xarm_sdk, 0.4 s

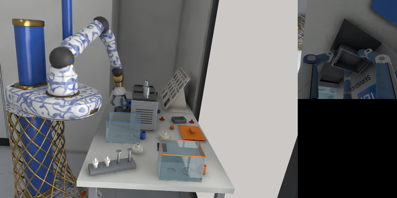R 107 455 768, 19 -1 -98, 85 50 16, 60, tips 0 -37 146, 33 20 146, -33 19 146. Base. Camera 930 -784 1349, -42 85 -32, 88 47 9
arm.set_servo_cartesian([107.1, 454.9, 767.9, 171.0, 5.9, 119.3])
arm.set_gripper_position(360)
arm.move_thumb(0.0, -37.1, 145.9)
arm.move_index(33.0, 19.5, 146.0)
arm.move_middle(-33.5, 19.5, 146.1)
base.move(0.0, 0.0, 0.0)

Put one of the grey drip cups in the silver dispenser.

arm.set_servo_cartesian([103.9, 455.7, 765.4, 171.2, 5.6, 119.2])
arm.set_gripper_position(272)
arm.move_thumb(0.0, -26.7, 143.3)
arm.move_index(16.2, 12.2, 141.0)
arm.move_middle(-15.6, 12.2, 141.1)
base.move(0.3, -0.1, 0.0)
